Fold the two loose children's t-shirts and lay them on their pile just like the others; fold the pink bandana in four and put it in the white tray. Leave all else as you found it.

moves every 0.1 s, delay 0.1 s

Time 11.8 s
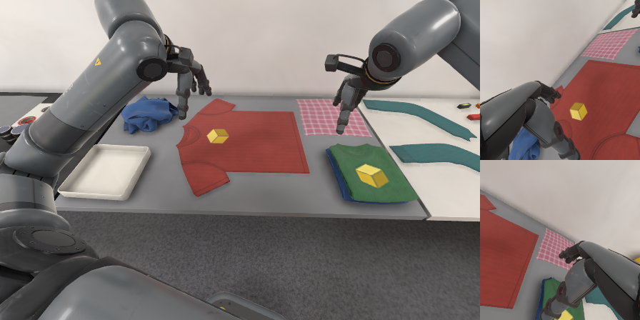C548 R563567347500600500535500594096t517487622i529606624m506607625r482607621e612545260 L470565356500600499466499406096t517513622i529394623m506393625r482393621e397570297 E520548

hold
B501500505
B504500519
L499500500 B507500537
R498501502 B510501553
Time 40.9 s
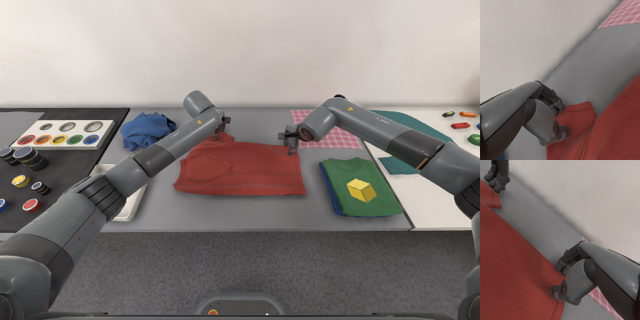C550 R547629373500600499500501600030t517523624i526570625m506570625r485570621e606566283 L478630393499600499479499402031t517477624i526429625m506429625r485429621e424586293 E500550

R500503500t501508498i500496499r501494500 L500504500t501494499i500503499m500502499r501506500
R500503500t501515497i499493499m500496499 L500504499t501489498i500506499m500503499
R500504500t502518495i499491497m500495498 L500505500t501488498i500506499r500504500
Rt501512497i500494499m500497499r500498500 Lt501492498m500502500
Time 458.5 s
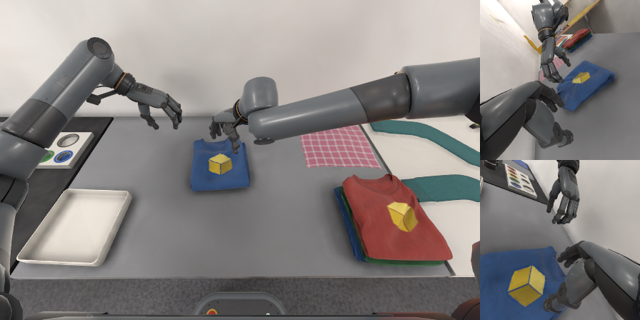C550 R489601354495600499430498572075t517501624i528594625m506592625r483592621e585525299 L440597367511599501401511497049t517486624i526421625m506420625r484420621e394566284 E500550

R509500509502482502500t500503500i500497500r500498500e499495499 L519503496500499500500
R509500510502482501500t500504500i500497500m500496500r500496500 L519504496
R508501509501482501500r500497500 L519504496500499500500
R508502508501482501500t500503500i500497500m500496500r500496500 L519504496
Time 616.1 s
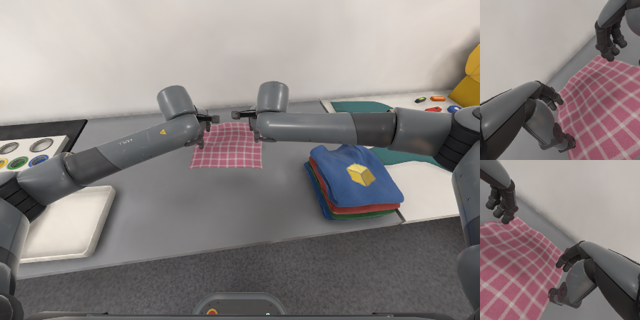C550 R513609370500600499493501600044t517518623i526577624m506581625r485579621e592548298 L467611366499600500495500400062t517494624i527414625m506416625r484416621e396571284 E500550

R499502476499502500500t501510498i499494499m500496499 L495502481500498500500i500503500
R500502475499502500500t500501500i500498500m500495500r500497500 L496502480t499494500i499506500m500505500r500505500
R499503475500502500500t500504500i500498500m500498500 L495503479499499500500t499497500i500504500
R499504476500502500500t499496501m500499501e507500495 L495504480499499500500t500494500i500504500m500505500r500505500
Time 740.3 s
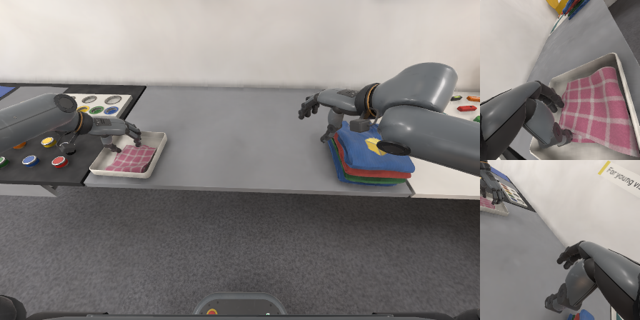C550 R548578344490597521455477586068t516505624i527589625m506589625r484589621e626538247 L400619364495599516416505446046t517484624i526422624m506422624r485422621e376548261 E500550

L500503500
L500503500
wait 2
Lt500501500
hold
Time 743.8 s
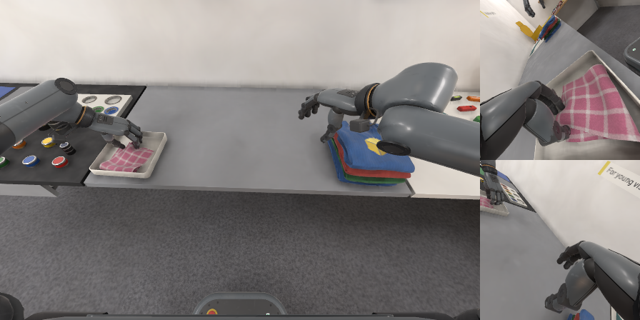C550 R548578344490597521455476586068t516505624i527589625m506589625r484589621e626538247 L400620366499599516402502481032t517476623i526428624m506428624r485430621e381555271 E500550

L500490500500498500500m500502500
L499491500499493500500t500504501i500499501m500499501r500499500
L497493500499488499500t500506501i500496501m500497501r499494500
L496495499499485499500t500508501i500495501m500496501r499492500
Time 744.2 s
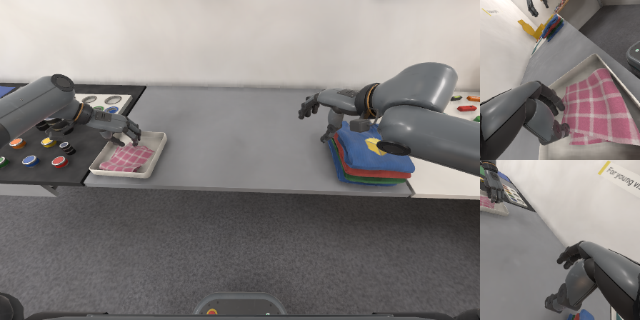C550 R548578344490597521455477586068t516505624i527589625m506589625r484589621e626538247 L400616366499599515403502476026t517473623i526431624m506430624r486433621e380553270 E500550

L494496499499484499500t500505500r500495500
L494497499499484499500
L494498499499484499500i500501500
L494499499499484499500i500501500
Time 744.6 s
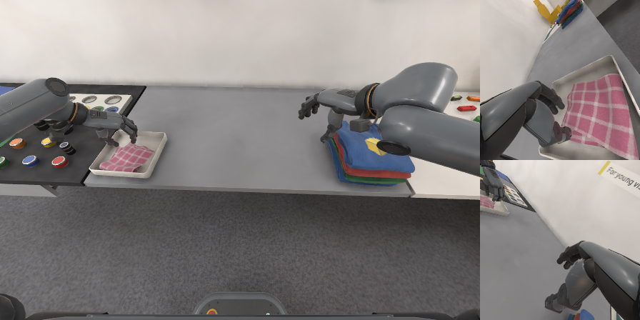C550 R548578344490597521455477586068t516505624i527589625m506589625r484589621e626538247 L398615366497599513411503454037t517480623i526426625m506426625r485426621e378550265 E500550

L495500499500485500500m500501500
L495501499500485500500r500501500
L495501499499485499500i500501500
L495501499499487499500t500496500i500503500m500501500
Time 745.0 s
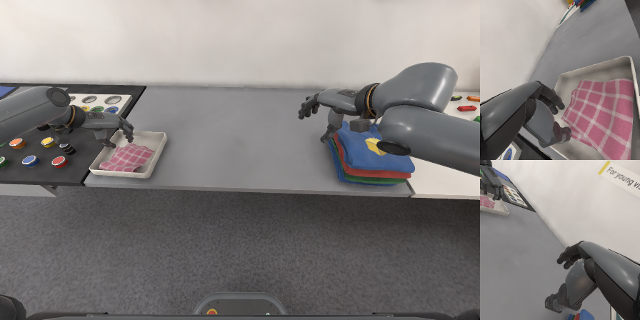C550 R548578344490597521455477586068t516505624i527589625m506589625r484589621e626538247 L395615365495599511424503435036t517480623i526427625m506427625r485426621e376547260 E500550

L497502500500490499500t500499501i500501500e499493495
L498501500500492500500i500499500
L498501500500494500500
Li500499500
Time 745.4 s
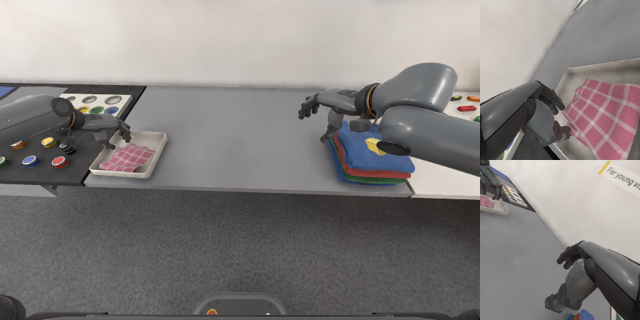C550 R548578344490597521455477586068t516505624i527589625m506589625r484589621e626538246 L394615365494599509437503423034t517479624i526428625m506428625r485427621e375544258 E500550

hold
hold
Li500501500r500501500
L500503499500499500500
L500506499500497500500t500499500i500502500m500501500r500501500
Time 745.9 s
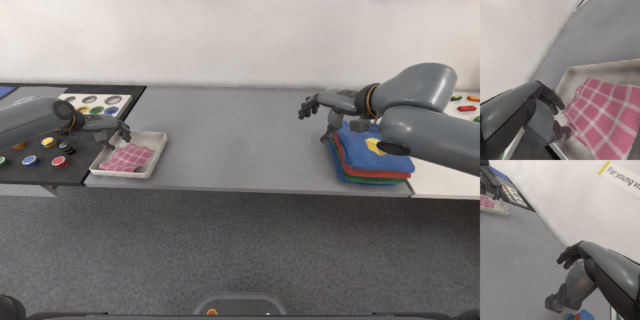C550 R548578344490597521455477586068t516505624i527589625m506589625r484589621e626539247 L393616365494599509439503421035t517479624i526428625m506428625r485427621e375544258 E500550

L500507499500497500500r500501500
L500507499500497501500t500498500r500502500
L500507499500497500500i500501500m500501500
L500505500500498500500r500501500
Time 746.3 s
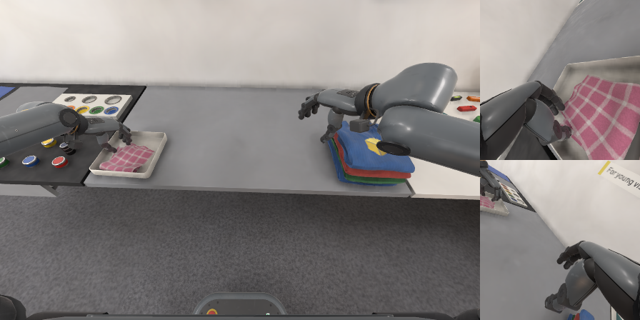C550 R548578344490597521455477586068t516505624i527589625m506589625r484589621e626538247 L393619364493599508442503418032t517478624i526429625m506429625r485429621e375544257 E500550

L499504500
L500503500
L500503500
L500504500
Lt500500499
hold
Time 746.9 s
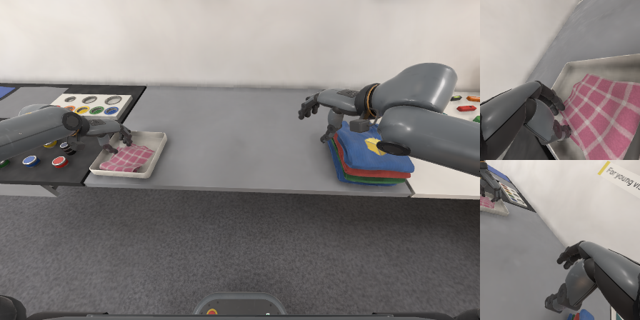C550 R548578344490597521455476586068t516505624i527589625m506589625r484589621e626539247 L393620365493599509443503418031t517477624i526430625m506429625r485430621e375545258 E500550

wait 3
Lt500498500i500501500m500502500r500501500
L499504499t500494499i500504499m500502499r501506500
L498504499500499500500t501483496i499510498m500505498
L498503498t503472491i499517495m500509497
L498503498499498500500t503471488i499517494m500510497r500503500
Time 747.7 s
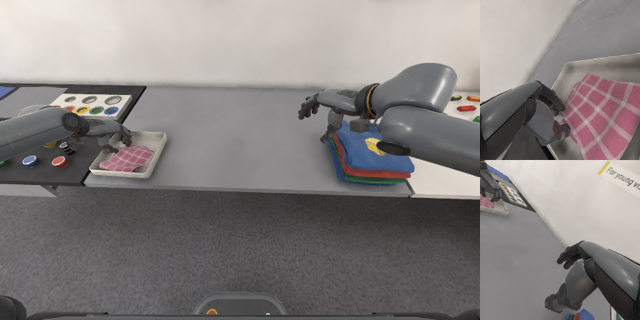C550 R548578344490597521455476586068t516505624i527589625m506589625r484589621e626539247 L393620365493599509444504417022t517471622i525434624m506432624r486434621e375545257 E500550

L498503498t502480492i499513496m500508498r500503500
L499502498500499500500t502488495m500505499r500504500
L498502498500499500500t502491497i499510498m500503500r500504500
L498503498500498500500t502492498m500502501r500504500
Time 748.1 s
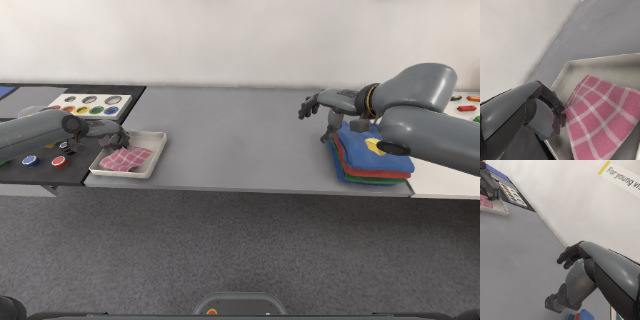C550 R548578344490597521455476586068t516505624i527589625m506589625r484589621e626538247 L393620364493599509446504416000t517455618i525441622m506442621r486438621e374545257 E500550

L498504498500498500500t501495499i499508498r500504500
L498504498500498500500t501497500i499507499r500504500
L498504498500498500500t500500501i500506499m500500501r500503500
L498505498500498500500t500503502i500504500r500503500
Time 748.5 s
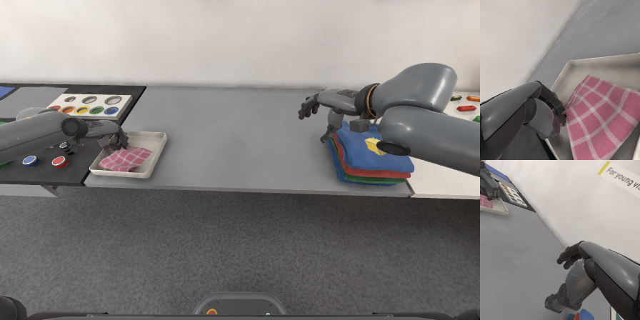C550 R548578344490597521455476586068t516505624i527589625m506589625r484589621e625539247 L392620364493599509448505415000t518455619i525441623m506443622r486442621e374544256 E500550

L498505498t500504502i500502500m500499502
Lt500504502r500502500
Lt500504501r500502500
L499504499t500503501
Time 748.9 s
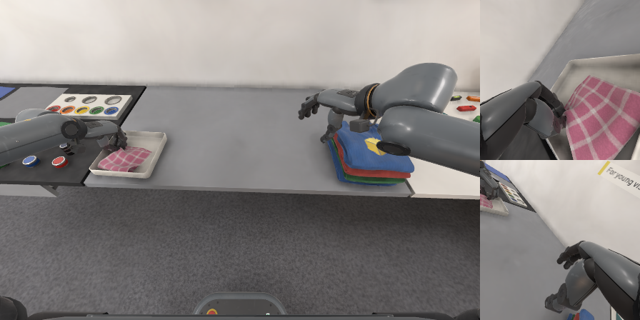C550 R548578344490597521455476586068t516505624i527589625m506589625r484589621e625539247 L392620363494599510450506414000t517460621i524443624m506443624r487445621e374543255 E500550

Lt500503501i500500501
hold
Li500499501
Lr500501500
hold
L499502499
L498500499t500502501
L499496499
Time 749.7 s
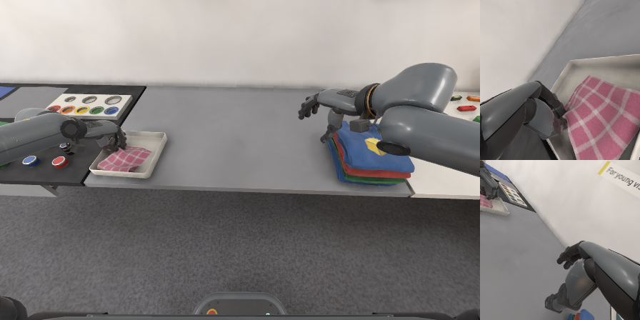C550 R548578344490597521455476586068t516505624i527589625m506589625r484589621e626539247 L392620363493599510450505414004t517463623i524443625m506442624r487448621e374543255 E500550

L499491499
L500486500t500502500i500498500m500498500r500496500
L501485500t500502500i500497500m500497500r499493500
L501486500499499500500t500506500i501492500m500493500r499491500
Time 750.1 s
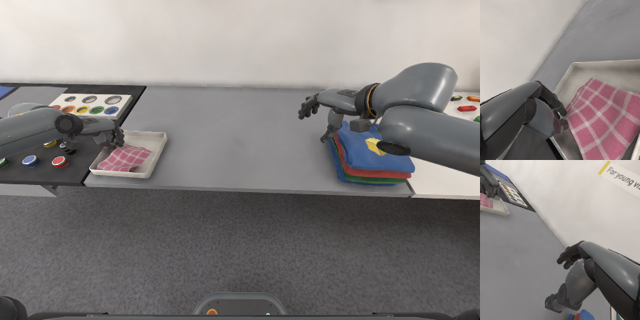C550 R548578344490597521455477586068t516505624i527589625m506589625r484589621e626538247 L392616363493599509450505414007t517466624i524442625m506442624r487446621e374542254 E500550

L501488500499499499500t500503500i500496500m500497500r499493500
L502490499498498497500t500507500i501493500m500493500r499491500
L502492497498497497500t500503500i500498500m500498500r500495500
L502494495498496497500t500507500i501493500m500493500r499491500
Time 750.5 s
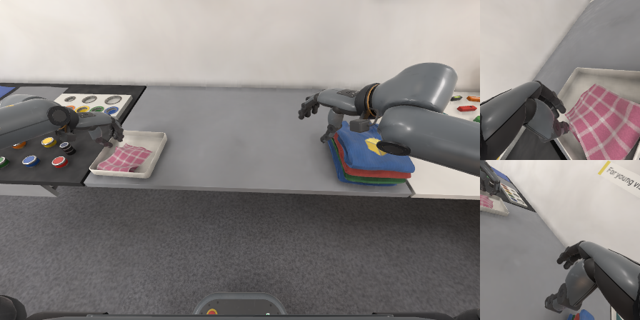C550 R548578344490597521455477586068t516505624i527589625m506589625r484589621e626538246 L392611362496600507452504412019t517471624i525435625m506435624r486436621e374540253 E500550

L503495494497496497500t500502500i500498500m500498500r500497500
L503497494497497497500t500507500i501493500m500493500r499493500
L503498495498498497500t500502500i500498500m500498500r500498500
L502499496499498498500t500506500i501494500m500494500r499494500
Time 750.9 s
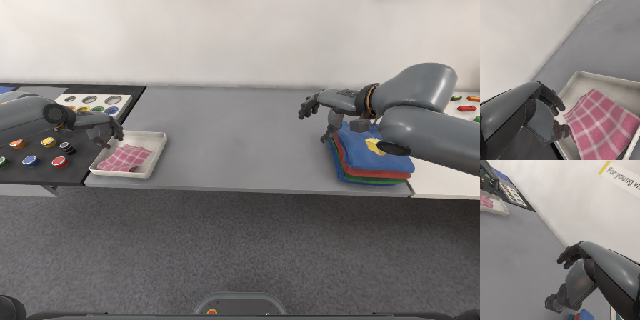C550 R548578344490597521455477586068t516505624i527589625m506589625r484589621e626538247 L393609360500600503457503410030t517477624i526430625m506430624r485429621e374538252 E500550

L501499497
Lr500497500
hold
hold
L503501498500499499500
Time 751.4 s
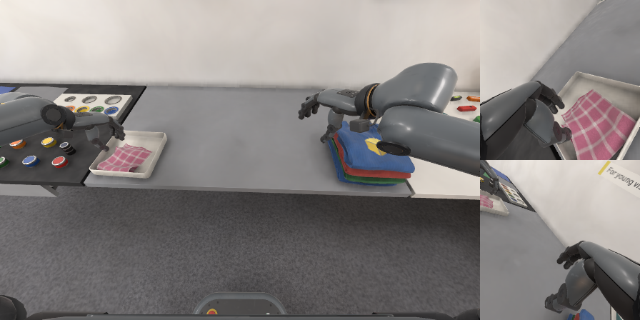C550 R548578344490597521455477586068t516505624i527589625m506589625r484589621e626538247 L394609359501600503458503409039t517481624i526425625m506425624r485425621e374537251 E500550

L506501496500498499500t500501500m500499500
L509502494499497500500
L511504493499497500500i500499500r500499500
L513507491500496500500t500501500
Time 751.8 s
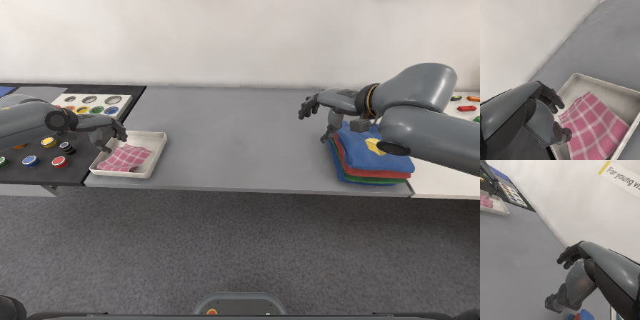C550 R548578344490597521455477586068t516505624i527589625m506589625r484589621e626538247 L397609357501600502461502408040t517482624i526425625m506424624r485425621e374536250 E500550

L513509490500496500500
L511510491500497500500
L507510493500498500500
L505509495
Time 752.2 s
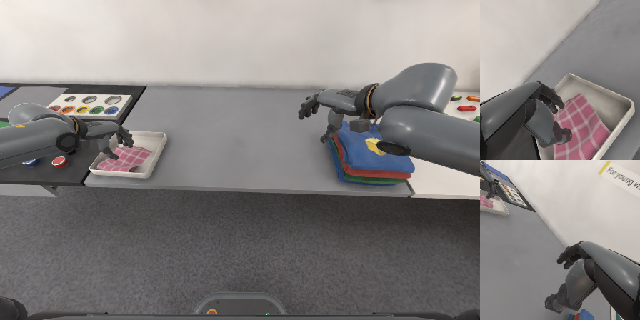C550 R548578344490597521455477586068t516505624i527589625m506589625r484589621e626539247 L402613353501600502466502406041t516482624i526424625m506424624r485424621e373535248 E500550

L503507497
hold
hold
hold
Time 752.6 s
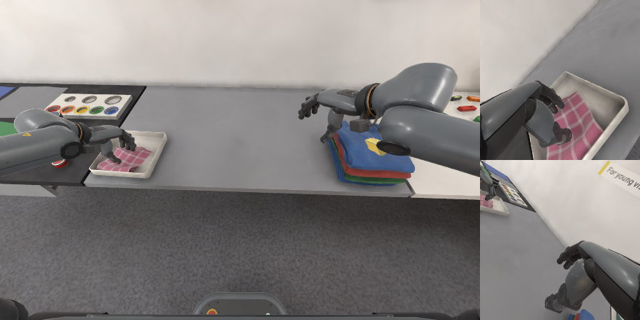C550 R548578344490597521455477586068t516505624i527589625m506589625r484589621e626538247 L403616352501600502467502406041t516482624i526424625m506424624r485424621e373536247 E500550

L500502500
L500505500
L500507500
L500507500
L500506500
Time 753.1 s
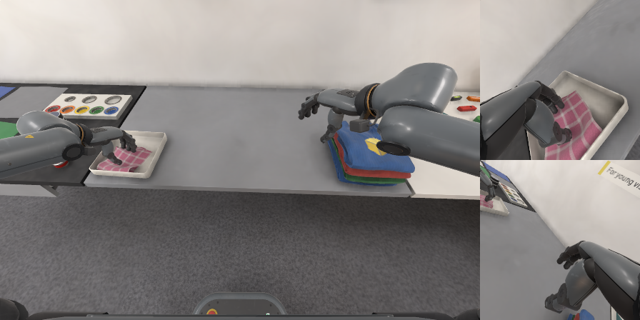C550 R548578344490597521455477586068t516505624i527589625m506589625r484589621e626538247 L403618352501600502467502406041t516482624i526424625m506424624r485424621e373537248 E500550

L500505500
L500503500
L500502500
L500502500
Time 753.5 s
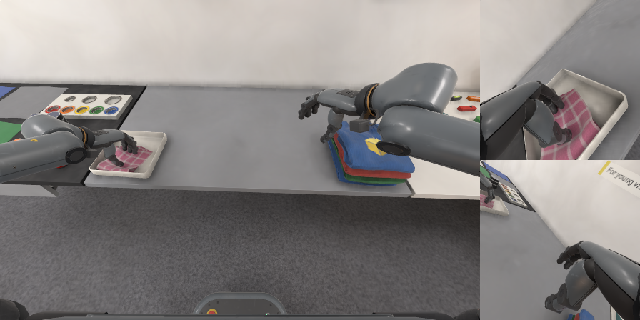C550 R548578344490597521455477586068t516505624i527589625m506589625r484589621e626538247 L403620352501600502467502406041t516482624i526424625m506424624r485424621e373538248 E500550

L500503500
L500503500500499500500
L501503501500497500500
L502502503500496500500t501500500
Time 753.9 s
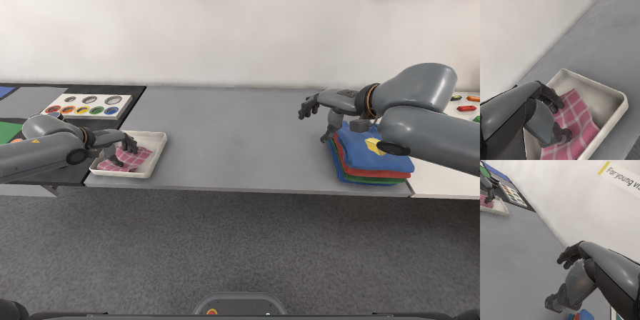C550 R548578344490597521455476586068t516505624i527589625m506589625r484589621e626539247 L403620352501600502468502405042t516483624i526424625m506424624r485424621e373538249 E500550

L504502504500495499500
L505503505500494499500t501499500
L505503505500494500500t501499500
L505503506500493500500
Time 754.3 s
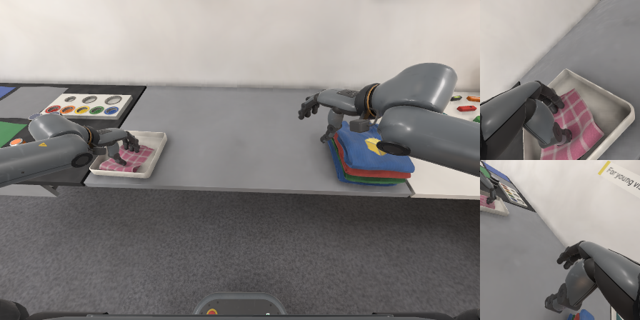C550 R548578344490597521455476586068t516505624i527589625m506589625r484589621e626539247 L405620354501600502475502403042t516483623i526424625m506424624r485424621e373540249 E500550

L505502506500493499500
L505502506500493500500t501498500m500499501
L504503506500493500500
L505502506500493500500
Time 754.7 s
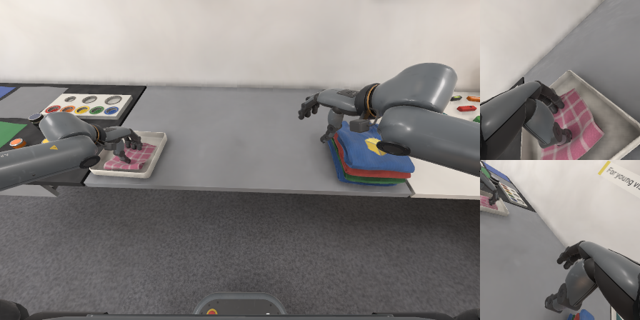C550 R548578344490597521455476586068t516505624i527589625m506589625r484589621e626539247 L407620357501600502485502401042t517483623i526424625m506424625r485424621e373542251 E500550

L505503506500493500500
L504503505500493500500t501499500i500499500m500499500
L502502503500494499500
L501502501500495499500
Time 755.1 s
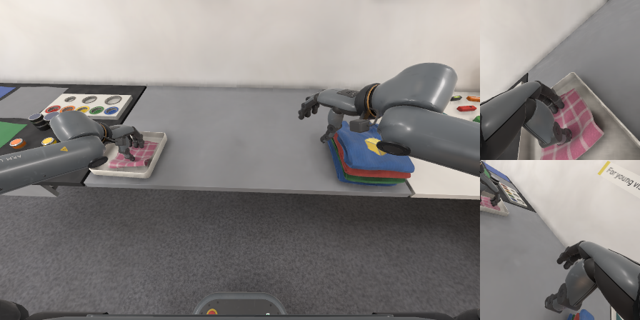C550 R548578344490597521455476586068t516505624i527589625m506589625r484589621e626539247 L408620359500600502495502400041t517482623i526424625m506424625r485424621e373546253 E500550

L501503501500497500500
L501503500500498500500
hold
hold
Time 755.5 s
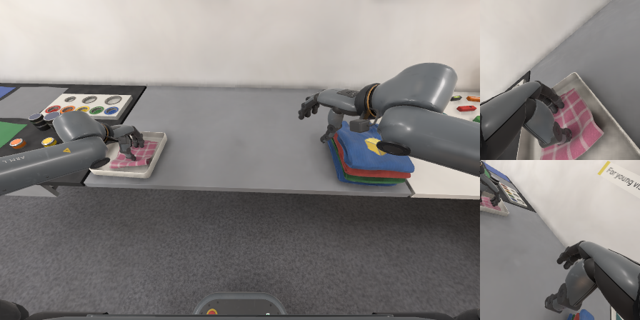C550 R548578344490597521455476586068t516505624i527589625m506589625r484589621e626539247 L408620359500600502499502400042t517482623i526424625m506424625r485424621e373547254 E500550

L500499500
L500496500
L500491501
L500486500t500502500m500499500r500499500
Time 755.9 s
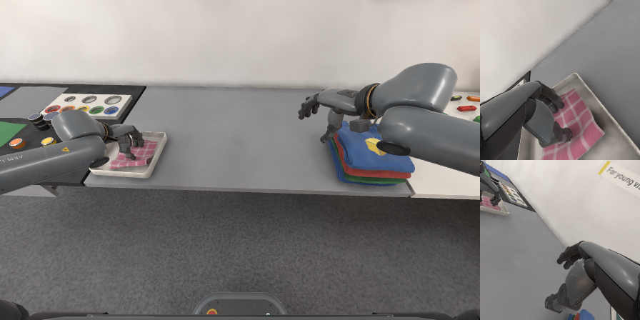C550 R548578344490597521455477586068t516505624i527589625m506589625r484589621e626538246 L409619359501600502500502400042t517482623i526423625m506423625r485424621e374546253 E500550

L496482500501503500500
L490482500501506500500t499503500i500498500m500498500r500498500
L486484500500507500500m500499500
L483487501500506501500t500503500i500497500m500498500r500497500
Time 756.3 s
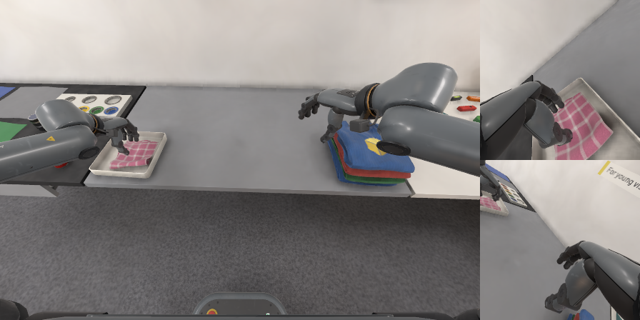C550 R548578344490597521455476586068t516505624i527589625m506589625r484589621e626538247 L406612359501600503494503400045t517484623i526423625m506422625r485423621e373542251 E500550

L481490501500507501500t500502500
L480494501500507500500t500502500i500498500m500498500r500498500
L482496501500506500500
L484498500500505500500t500502500i500499500r500499500
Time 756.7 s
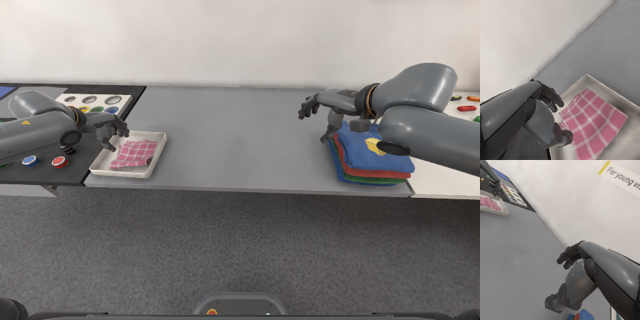C550 R548578344490597521455476586068t516505624i527589625m506589625r484589621e626538247 L397608360501600503484503401049t517486623i527420625m506420625r484420621e373537249 E500550

L487499500500504500500m500499500r500499500
L491499500t500501500
L495500500500501500500
hold
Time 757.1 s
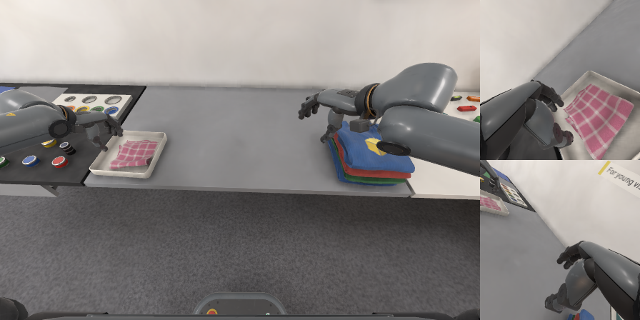C550 R548578344490597521455477586068t516505624i527589625m506589625r484589621e626538246 L393607360501600503479503402051t517487623i527420625m506419625r484419621e373536249 E500550

L500500500
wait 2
Lt500503501i500496501m500505498r500501500
Lt500510501i501488501m500521488r501515495
Lt500519500i502482501m500534470r503533478
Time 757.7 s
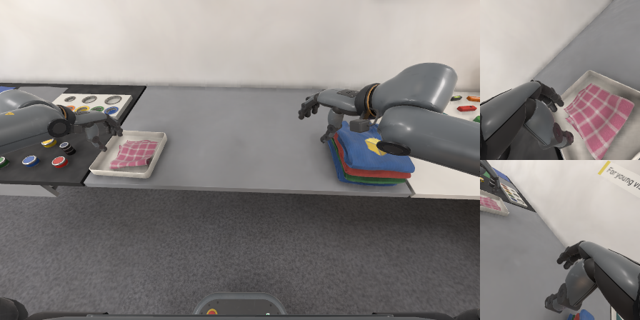C550 R548578344490597521455477586068t516505624i527589625m506589625r484589621e626538247 L393607360501600503479503402053t517489624i527417625m506422624r484420621e373536249 E500550

Lt500521498i501483499m500530461r502536459
Lt500516497i501487497m500516464r501523455
Lm500504482r500509471
Lm500502493
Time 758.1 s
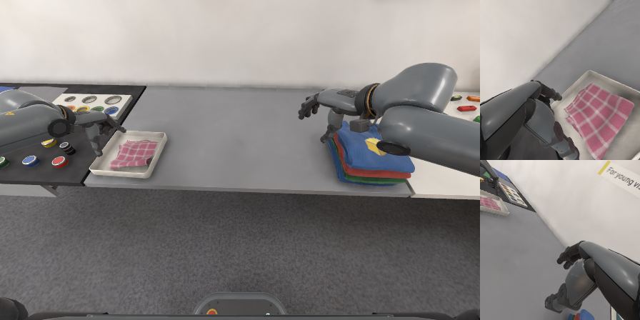C550 R548578344490597521455477586068t516505624i527589625m506589625r484589621e626538247 L393607360501600503479503402067t517511622i528399625m506456581r487459576e373536249 E500550

Lm500500496r500501494
hold
hold
hold
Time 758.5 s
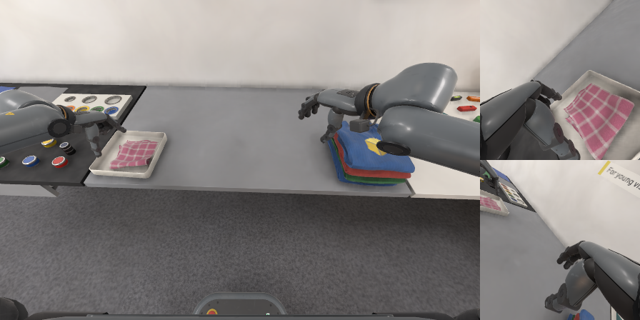C550 R548578344490597521455477586068t516505624i527589625m506589625r484589621e626538247 L393607360501600503479503402069t516513622i529399625m506456575r487460567e373536249 E500550

hold
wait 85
L501500499t500499501i500499500
L501500499500499500500t500497501i500501500
L502500498
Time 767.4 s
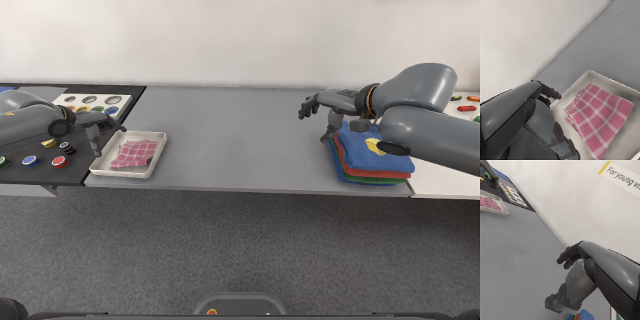C550 R548578344490597521455477586068t516505624i527589625m506589625r484589621e626538246 L393607359501600503479503402070t516513622i529396624m506456575r487460567e373536249 E500550

L503500497500499500500t500496501
L504500496500498500500t500496501i499504501
L505500496501498500500t500490503i499510503m500500498r500500498
L505500496501498500500t500495501i499505501m500501500r500500499
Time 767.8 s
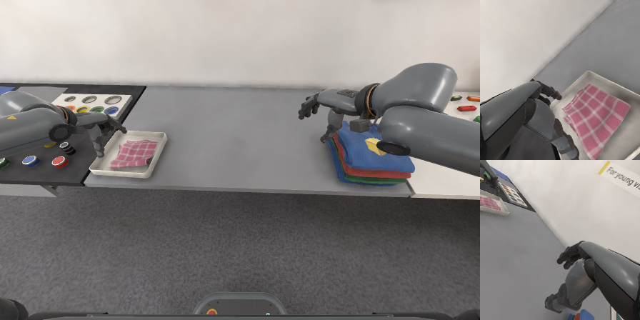C550 R548578344490597521455477586068t516505624i527589625m506589625r484589621e626538247 L394608358501600503481503402064t517508623i528400625m506456575r487460567e373536248 E500550

L505500496500498500500t500493502i499508501m500500499r500500499
L505500495500498500500t500504499i500496498m500500501r500500501
L505500495501498500500t500499499i500498498
L505500495501498500500t500498500i500498499
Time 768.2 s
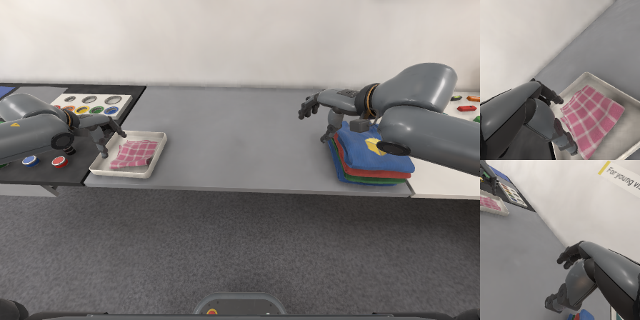C550 R548578344490597521455477586068t516505624i527589625m506589625r484589621e626539246 L396608356501600504485504401054t517503625i528408627m506456574r487460566e373534246 E500550

L505499496500498500500t500492502i500506501m500500498r500500498
L505500496500498500500t500501499i500495498m500500501r500500501
L505500495500498500500t500497499i500500498m500500501r500500501
L505500495500498500500t500496498i500503498r500500501
